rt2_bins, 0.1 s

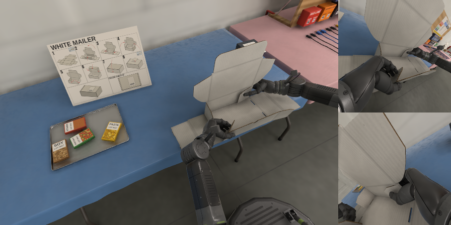R 597 -59 817, -5 97 -24, 99 7 7, 4, tips 14 32 124, 22 52 125, 4 50 125, -11 50 119, -28 88 110. L 447 123 820, -17 -87 -45, -98 17 5, 27, tips 15 -21 125, 21 -63 126, 4 -62 126, -13 -63 122, -28 -64 109. Base. Camera 141 470 1454, 60 -20 -77, -39 -92 -6

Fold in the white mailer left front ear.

0 128 128 128 128 128 128 255 128 128 128 128 128 128 128 128 128 128 128 128 128 128 128 127 126 128 128 128 128 188 128 128 128 128 128 128 128 129 128 128 129 128 128 129 128 128 128 128
